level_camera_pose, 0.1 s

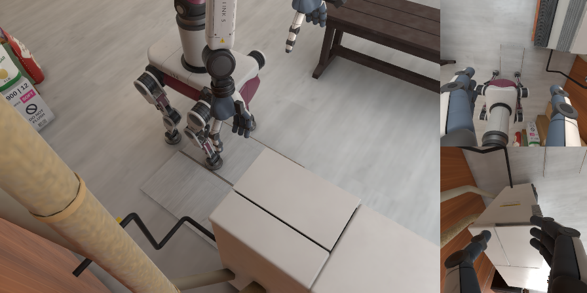R -28 736 559, 8 96 -26, 67 14 73, 69, tips 0 -50 145, 23 37 147, 0 37 147, -23 37 147. L 191 596 818, 0 100 0, -61 0 -79, 126, tips 0 76 145, 23 -74 147, 0 -74 147, -23 -74 147. Camera 1519, -7 81 58, 100 8 0
R493684390508596474567514573069t500500500i500500500m500500500r500500500 L548649454500600500439500421126t500500500i500500500m500500500r500500500

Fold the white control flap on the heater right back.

R507688388497594467568526568057t500511500i500497500m500497500r500497500
